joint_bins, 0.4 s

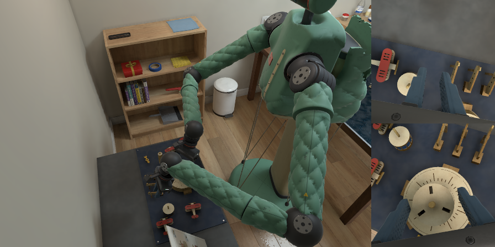R joints 58 4 -85 101 -141 76 44, 609 334 113, 31 37 -88, 77 -64 0, 73. L joints 35 68 -49 113 -131 74 59, 719 479 127, 37 11 -92, 29 -96 0, 22. Torso joints 797. Camera 564 1054 1136, 2 -71 -71, -100 1 -3

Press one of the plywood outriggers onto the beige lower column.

130 128 129 130 130 130 128 171 128 128 128 128 128 128 128 51 128
